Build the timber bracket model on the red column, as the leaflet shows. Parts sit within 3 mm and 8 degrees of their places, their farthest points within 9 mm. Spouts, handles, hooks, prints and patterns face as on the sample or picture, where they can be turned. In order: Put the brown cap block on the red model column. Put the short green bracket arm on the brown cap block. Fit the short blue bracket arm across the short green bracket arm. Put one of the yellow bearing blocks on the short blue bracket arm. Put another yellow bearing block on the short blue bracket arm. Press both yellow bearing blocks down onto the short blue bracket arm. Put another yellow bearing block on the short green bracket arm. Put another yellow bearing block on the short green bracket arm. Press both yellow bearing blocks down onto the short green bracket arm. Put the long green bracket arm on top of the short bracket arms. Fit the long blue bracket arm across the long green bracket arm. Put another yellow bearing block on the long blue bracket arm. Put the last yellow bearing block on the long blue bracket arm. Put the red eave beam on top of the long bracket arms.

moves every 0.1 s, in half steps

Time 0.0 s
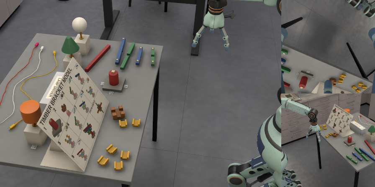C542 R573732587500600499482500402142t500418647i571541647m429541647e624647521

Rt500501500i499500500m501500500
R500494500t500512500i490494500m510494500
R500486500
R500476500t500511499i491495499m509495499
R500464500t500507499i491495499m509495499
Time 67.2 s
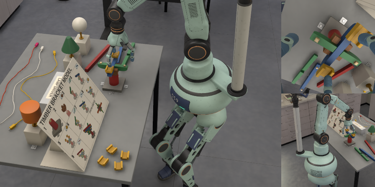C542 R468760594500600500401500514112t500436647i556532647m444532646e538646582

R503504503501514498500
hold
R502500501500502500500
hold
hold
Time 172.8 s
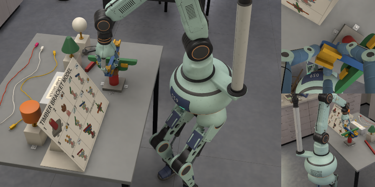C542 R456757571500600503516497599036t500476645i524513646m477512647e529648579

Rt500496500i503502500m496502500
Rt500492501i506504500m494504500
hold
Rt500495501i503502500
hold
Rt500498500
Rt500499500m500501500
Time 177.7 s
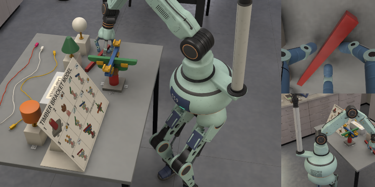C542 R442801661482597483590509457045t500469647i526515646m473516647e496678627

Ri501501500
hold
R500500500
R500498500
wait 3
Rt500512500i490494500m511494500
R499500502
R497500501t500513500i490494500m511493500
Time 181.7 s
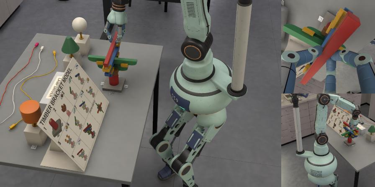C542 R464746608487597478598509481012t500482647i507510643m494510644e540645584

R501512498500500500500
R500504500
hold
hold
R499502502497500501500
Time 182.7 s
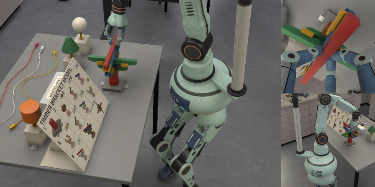C542 R464749608486596475597509480012t500482647i507510643m494510644e538646585

hold
hold
R500504500
R500508500
R500508500
R500508500
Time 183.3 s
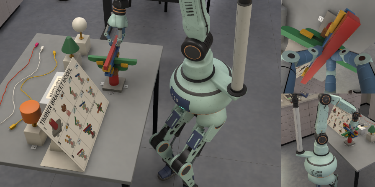C542 R464750608486596475597509480012t500482647i507510643m494510644e537646585

R500510500
R500508500
R500504500
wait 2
Ri490490493m511490492
Rt500512494i496494496m505493495
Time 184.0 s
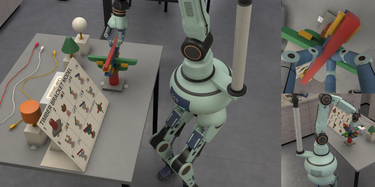C542 R464752608486596475597509480012t500482647i507510643m495510644e536646586

Rt500500497i507500501m493500500
Rt500492499i514505503m483503503
Rt500491500i516505504m482504504
Rt500492500i515503503m483505503
Rt500497500i507501501m493502501
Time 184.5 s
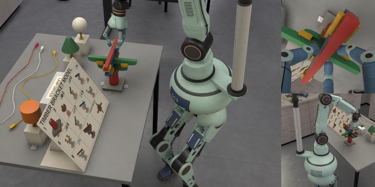C542 R464752608486596475597509480037t500473646i522514646m478514647e536646586

Ri502499500m498500500
Rm501499500
hold
Rt500501500i499500500
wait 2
R500488500
R500474500500498500500
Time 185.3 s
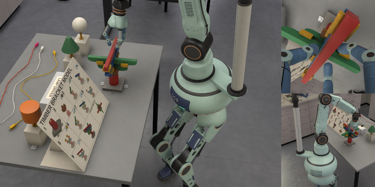C542 R464750608486596475597509480038t500473646i523514646m476514647e537646586

R500458500502494501500
R501448498504488502500t500504501i496498500m505497500
R500454496507474505500
R499466493510458508500t500504500i496498500
R497482492511446509500t500506500i496497500m505497500
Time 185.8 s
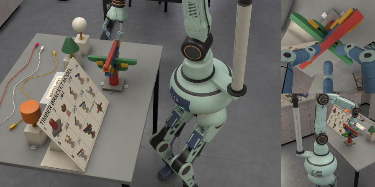C542 R464739607487597478599515505029t500477647i520512646m481511647e542645583

R495494491513438512500t500506500i496497500m505497500
R495502491513436512500t500505500i496497500m505497500
R497506490513436510500t500506500i496498500m505497500
R497506490513434510500t500505500i496498500m505497500
R497506490511436509500t500505500i496498500m505497500
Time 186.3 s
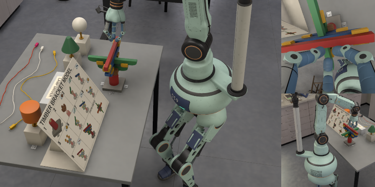C542 R463740605489598482576520562013t500486647i514508647m488507647e542645582

R497508490512436507500t500506500i496498500m505497500
R497508490512434507500t500505500i496497500m505497500
R496506490512434507500t500505500i495497500m505497500
R497506490510434506500t500506500i495497500m505497500
R497508490510434506500i495497500m504498499
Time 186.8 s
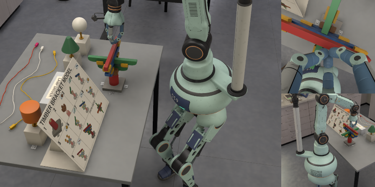C542 R462742602493599487524514596001t500493648i508505647m493504648e542645582

R497508492510434506500i495497500
R497508490509436504500t500505497i495497497m507496496
R496508490509436504500t500505497i495497497
R496506490509434504500m506496497
R497506490510432502500t500506497i494497497m507495496
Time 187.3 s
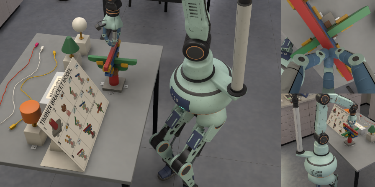C542 R461744600495600492463506593000t500494647i507504647m494505648e540645582

R497506492508432501500
R497508492506434500500
R497508490506434500500
R496506490508434501500t500505497
R496506490507436499500
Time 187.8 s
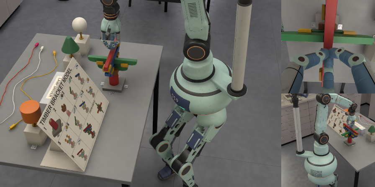C542 R460746597498600497415500553000t500494647i507504647m494505648e539646582

R497506492505442498500m507496496
R498506495504452500500
R500504496503462499500m506496496
R500502496503474499500
R499502497503484499500
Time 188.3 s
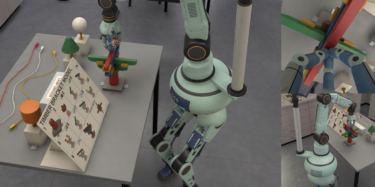C542 R460747596500600500402500519000t500494647i507504647m494505648e537646582

hold
Rt500504498
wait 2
R501502498m506497497
R501506498
R500510500
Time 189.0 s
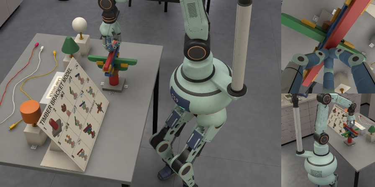C542 R460748596500600500401500517000t500494647i507504647m494505648e537646582

R500512500
R500514500
R501518498t500509495i489494493m511494493
R501524498498500499500t500518489i478488484m522487483
R500528500t500526481i469482472m532481471
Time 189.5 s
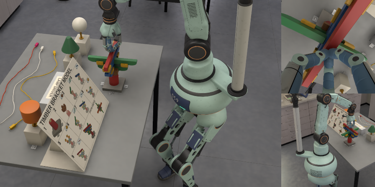C542 R460749596500600500401500517000t500495646i506504646m495504646e536646582

R500528500t500526482i469482472
R501526498
R501526498m531481472
Rt500526483m532480472
hold
hold
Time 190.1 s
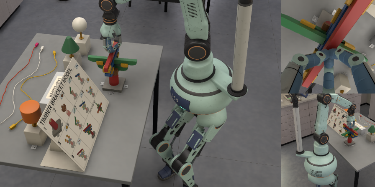C542 R460750596500600500401500517000t500496646i506504646m496504646e536646582

R500526500
R498528499
R498528499
R500530500
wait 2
R498532499
R498534499
R500536500
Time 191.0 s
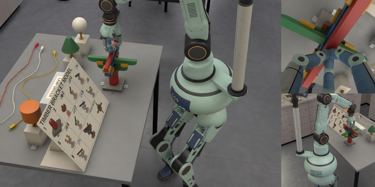C542 R460750596499600500401499517000t500496646i506504646m496504646e535646582

R500538500
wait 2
R500528500
R501516498
R499498497
R501478492i470482473m531480472
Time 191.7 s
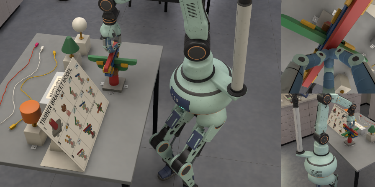C542 R460749595501600500401501517000t500495646i506504646m496504647e536646582

R503464473t500515489i480488483m521486482
R506458455t500493498i501500496m499499495
R507458436t500481500i516509500m482508499
R507460430500498500500t500484500i518511501m481510501
R505468435t500483502
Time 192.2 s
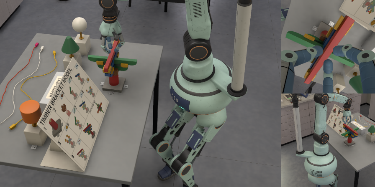C542 R462738581500600500401500516027t500479646i519511646m481511646e543645581

R505476450
R504484465
R502488475
R502494486
hold
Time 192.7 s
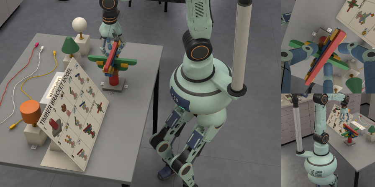C542 R463735573500600500401500516040t500472647i525514646m476513647e545645581

hold
hold
hold
hold
hold
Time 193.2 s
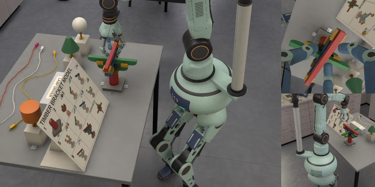C542 R463735573500600500401500516040t500472647i525514646m476513647e545645581

hold
hold
hold
hold
hold
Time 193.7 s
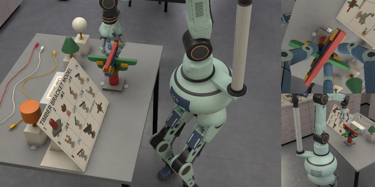C542 R463735573500600500401500516040t500472647i525514646m476513647e545645581

done
